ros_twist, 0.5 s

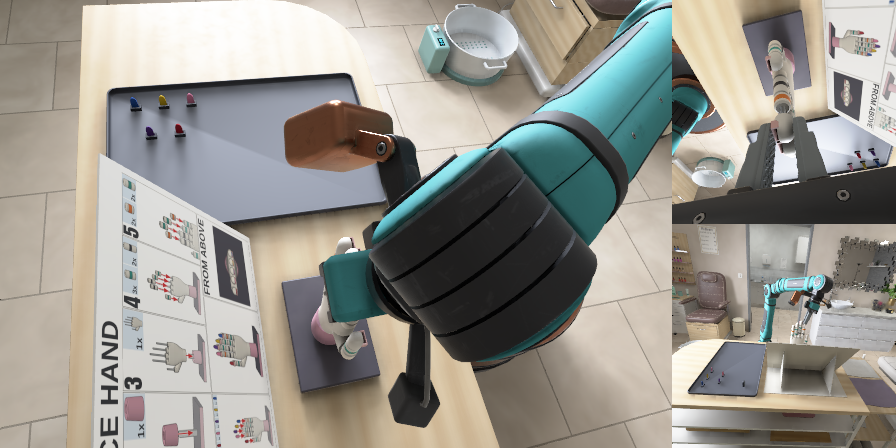R 604 259 281, -1 -26 -97, 100 -3 -1, 18. Camera 723 382 692, -23 -42 -88, -96 26 12

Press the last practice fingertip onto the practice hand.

twist: {linear: {x: -0.002, y: -0.001, z: -0.040}, angular: {x: 0.01, y: -0.01, z: 0.03}}
gripper: {position: 0.010}
